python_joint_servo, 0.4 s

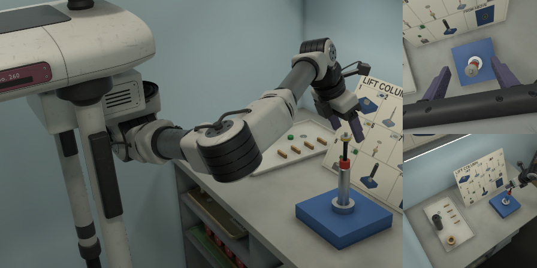R joints 88 103 -74 117 -85 78 36, 695 -193 260, 40 -2 -92, -6 -100 -1, 73. Torso joints 613. Base. Camera -106 -1036 819, 40 81 -43, 87 -48 -8
arm.servo_j([1.537, 1.796, -1.293, 2.036, -1.476, 1.367, 0.621])
arm.gripper.move(0.073)
torso.move(0.613)
base.move(0.000, 0.000, 0.000)

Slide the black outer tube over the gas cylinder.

arm.servo_j([1.477, 1.838, -1.255, 2.021, -1.431, 1.390, 0.646])
